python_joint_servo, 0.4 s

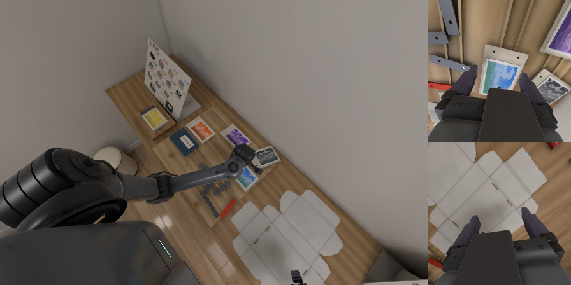R joints -42 3 13 136 -3 -78 31, 252 -357 132, 27 -20 -94, -56 -83 2, 94. L joints 7 1 -28 90 35 -97 83, 437 118 65, 0 1 -100, 100 1 0, 94. Torso joints 577. Base. Head 47 66. Camera 201 43 867, 28 30 -91, 73 -68 0
right.servo_j([-0.736, 0.053, 0.219, 2.374, -0.046, -1.361, 0.543])
right.gripper.move(0.094)
left.servo_j([0.119, 0.026, -0.491, 1.578, 0.617, -1.700, 1.449])
left.gripper.move(0.094)
torso.move(0.577)
base.move(0.000, 0.000, 0.000)
head.move(0.819, 1.152)

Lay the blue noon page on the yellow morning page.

right.servo_j([-0.735, 0.049, 0.220, 2.374, -0.048, -1.361, 0.540])
left.servo_j([0.156, -0.019, -0.522, 1.512, 0.600, -1.680, 1.447])
head.move(0.818, 1.152)
